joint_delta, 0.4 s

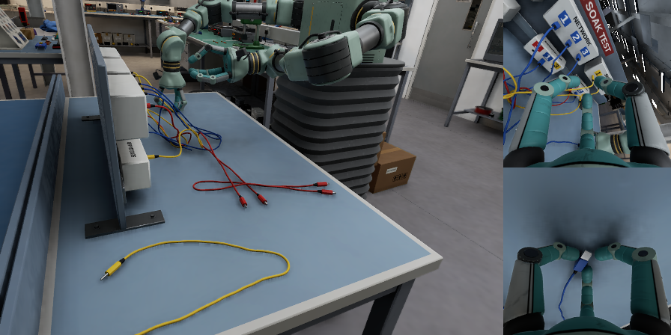R joints 90 34 -116 81 -107 77 26, 561 -240 1, 0 0 -100, -100 3 0, 26, tips 0 -21 133, 18 10 133, -18 10 133. L joints 78 30 -103 130 24 -114 -44, 569 68 216, 98 -14 -10, 10 -2 99, 26, tips 0 21 147, 18 -11 147, -18 -10 146. Torso joints 401. Base. Camera 828 945 384, -42 -79 -46, -90 43 8

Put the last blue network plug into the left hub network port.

R498500500501499498502490t500506500i496498500m505497500 L500500500500500500500501t500500500i500500500m500500500
